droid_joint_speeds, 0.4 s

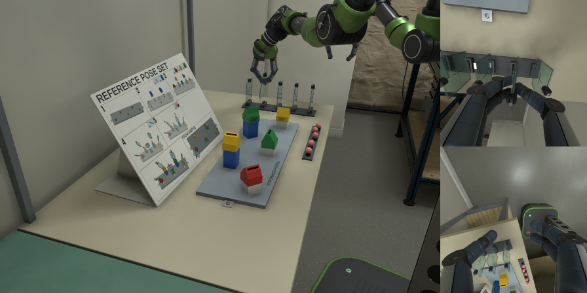R joints 41 -4 120 30 -90 142, 397 -413 181, -4 10 -99, -99 -10 3, 54, tips 0 -36 145, 12 35 146, -12 35 146. L joints -41 34 56 -34 -65 -114, 592 -167 115, 3 -9 -100, 97 26 0, 0, tips 0 8 144, 12 -7 146, -12 -7 146. Torso joints 769. Base. Camera -48 1041 550, 51 -72 -47, -82 -57 0

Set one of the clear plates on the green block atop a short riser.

[0.00, 0.00, 0.00, 0.00, 0.00, 0.00, 0.57, 0.000, 0.000, 0.000, 0.000, 0.000, 0.000, 0.000, 0.000, 0.000, 0.06, -0.56, 1.16, 0.02, -0.50, -0.37, 1.00, 0.000, 0.000, 0.000, 0.000, 0.000, 0.000, 0.000, 0.000, 0.000, 0.000, 0.000, 0.000, 0.000]
